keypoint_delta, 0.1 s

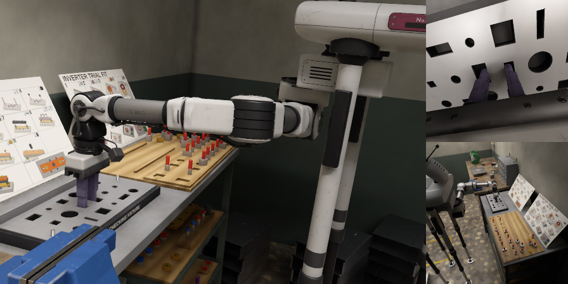R -259 398 908, -2 100 2, -30 1 -96, 28. Camera 1294, 2 25 97, 100 -9 0

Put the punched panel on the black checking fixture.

R500500500505499515496500485
